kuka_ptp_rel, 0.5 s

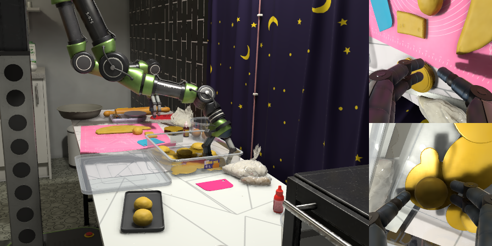R joints 17 17 61 -32 -49 -125, 570 -418 780, 0 0 -100, -55 83 0, 60, tips 0 -40 146, 12 37 146, -12 37 146. L joints 1 7 84 -13 -92 -89, 510 185 835, 1 -46 -89, -3 89 -46, 20, tips 0 19 145, 12 -18 146, -12 -18 146. Torso joints 722. Base. Camera -53 -1649 1232, 36 91 -22, 93 -36 1

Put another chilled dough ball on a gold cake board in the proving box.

R: PTP_REL {A1 2.01, A2 -4.14, A3 18.29, A4 1.94, A5 -15.04, A6 -2.80}
R: GRIP(64.7)
R: SET_thumb({thumb_x 0.0, thumb_y -2.1, thumb_z 0.0})
R: SET_index({index_x 0.0, index_y 3.0, index_z 1.0})
R: SET_middle({middle_x 0.0, middle_y 3.0, middle_z 1.0})
L: GRIP(20.4)
